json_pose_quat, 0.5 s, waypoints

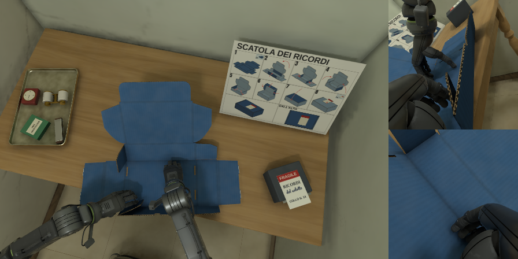R 620 -86 794, 1 1 -100, 88 48 2, 71, tips 13 -2 104, 18 81 105, 3 81 105, -10 81 102, -24 81 89. L 480 37 814, 11 -11 -99, -70 70 -16, 75, tips 12 4 104, 18 -83 106, 4 -83 105, -11 -83 103, -23 -82 89. Base. Camera 495 -219 1769, 32 10 -94, 27 -96 -1
{"right": {"position": [0.620, -0.086, 0.794], "rotation": [0.005, 0.511, 0.859, 0.006], "gripper": 0.071, "thumb": [0.013, -0.002, 0.104], "index": [0.018, 0.081, 0.105], "middle": [0.003, 0.081, 0.105], "ring": [-0.010, 0.081, 0.102], "little": [-0.024, 0.081, 0.089]}, "left": {"position": [0.480, 0.037, 0.814], "rotation": [0.031, -0.380, 0.922, -0.074], "gripper": 0.075, "thumb": [0.012, 0.004, 0.104], "index": [0.018, -0.083, 0.106], "middle": [0.004, -0.083, 0.105], "ring": [-0.011, -0.083, 0.103], "little": [-0.023, -0.082, 0.089]}, "base": [0.000, 0.000, 0.000]}

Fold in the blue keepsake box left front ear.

{"right": {"position": [0.619, -0.086, 0.788], "rotation": [0.004, 0.512, 0.859, 0.006], "gripper": 0.072, "thumb": [0.014, -0.003, 0.104], "middle": [0.003, 0.082, 0.106], "ring": [-0.010, 0.082, 0.102]}, "left": {"position": [0.482, 0.049, 0.817], "rotation": [0.034, -0.422, 0.903, -0.072], "middle": [0.003, -0.083, 0.105], "ring": [-0.011, -0.083, 0.102], "little": [-0.023, -0.083, 0.088]}}
